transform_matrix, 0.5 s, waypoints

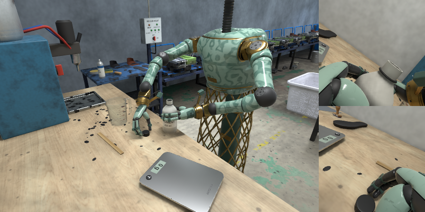R 540 8 19, -10 42 -90, 97 22 0, 40, tips 13 14 104, 18 66 105, 4 66 105. L 437 33 90, 47 -88 -10, -88 -47 0, 72, tips 13 3 105, 18 -81 105, 3 -83 105. Camera 870 637 473, -49 -76 -43, -83 56 -4
right matrix: -0.203 0.975 -0.096 0.540 0.878 0.224 0.423 0.008 0.433 0.002 -0.901 0.019; gripper: 0.040; thumb: 0.013 0.014 0.104; index: 0.018 0.066 0.105; middle: 0.004 0.066 0.105
left matrix: 0.045 -0.880 0.473 0.437 -0.094 -0.475 -0.875 0.033 0.995 -0.005 -0.104 0.090; gripper: 0.072; thumb: 0.013 0.003 0.105; index: 0.018 -0.081 0.105; middle: 0.003 -0.083 0.105

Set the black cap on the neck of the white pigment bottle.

right matrix: -0.203 0.975 -0.095 0.541 0.878 0.224 0.422 0.008 0.433 0.003 -0.902 0.017; gripper: 0.011; thumb: 0.014 0.039 0.098; index: 0.017 0.044 0.102; middle: 0.003 0.052 0.103
left matrix: 0.045 -0.880 0.473 0.439 -0.094 -0.475 -0.875 0.031 0.995 -0.005 -0.104 0.089; gripper: 0.057; thumb: 0.013 -0.005 0.105; index: 0.018 -0.073 0.105; middle: 0.004 -0.074 0.105
